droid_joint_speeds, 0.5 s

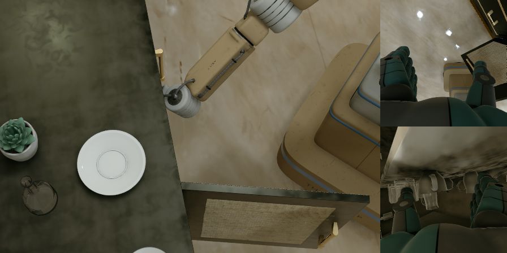R joints 19 26 45 -43 -60 26, 474 -708 73, 12 -88 -46, 99 5 16, 156, tips 0 -97 180, 43 93 183, 14 93 183, -14 93 183, -43 93 183. L joints 57 16 61 18 -113 99, 675 241 325, 0 0 -100, 0 -100 0, 156, tips 0 97 180, 43 -93 183, 14 -93 183, -14 -93 183, -43 -93 183. Torso joints 378. Camera 960 -128 1653, -30 -19 -93, -56 83 1

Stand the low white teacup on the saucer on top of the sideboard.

[0.08, 0.06, -0.24, -0.04, 0.14, 0.10, 0.00, 0.000, 0.000, 0.000, 0.000, 0.000, 0.000, 0.000, 0.000, 0.000, 0.000, 0.000, 0.000, 0.000, 0.000, 0.000, 0.00, 0.00, 0.00, 0.00, 0.00, 0.00, 0.00, 0.000, 0.000, 0.000, 0.000, 0.000, 0.000, 0.000, 0.000, 0.000, 0.000, 0.000, 0.000, 0.000, 0.000, 0.000, 0.000]
